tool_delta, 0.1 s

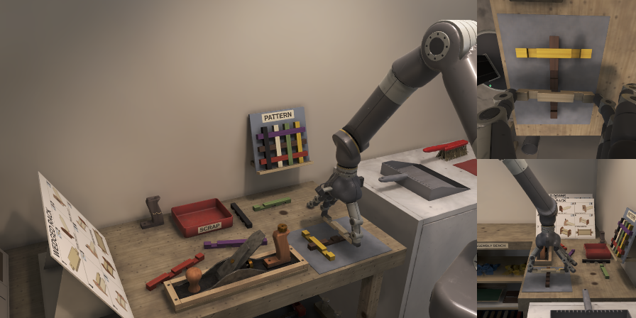R 320 733 1159, -1 100 1, -40 -1 91, 143, tips 0 -86 177, 30 121 160, 0 81 179, -30 112 168. Base. Camera 793, 0 41 91, 100 -1 0

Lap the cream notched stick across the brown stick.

R496498509500500497485t500528505i500505495m500459503r500505496 B500500500
